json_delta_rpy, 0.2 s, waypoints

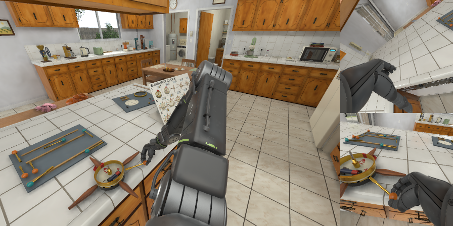R 290 -525 31, 17 50 -85, 79 -59 -19, 15, tips 13 24 104, 20 51 105, 5 52 105, -8 33 50, -17 32 46. L 471 199 343, 0 0 -100, -100 0 0, 81, tips 13 10 103, 18 -89 104, 3 -90 105, -11 -90 102, -24 -88 86. Base. Head -77 30. Camera 72 -90 572, 19 -84 -50, -98 -22 0

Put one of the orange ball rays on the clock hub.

{"right": {"position": {"x": 2.3, "y": 2.1, "z": 0.6}, "rotation": {"roll": 0.1, "pitch": 0.0, "yaw": 0.1}, "grip": 0.00, "thumb": {"thumb_x": 0.9, "thumb_y": 12.7, "thumb_z": -3.8}, "index": {"index_x": -1.2, "index_y": -6.3, "index_z": -2.0}, "middle": {"middle_x": 0.5, "middle_y": -6.5, "middle_z": -2.3}, "ring": {"ring_x": -0.2, "ring_y": 0.2, "ring_z": 0.2}, "little": {"little_x": 0.5, "little_y": -0.1, "little_z": 0.0}}, "left": {"position": {"x": -0.2, "y": -0.1, "z": 0.0}}, "head": {"pan": 0.1, "tilt": 0.0}}
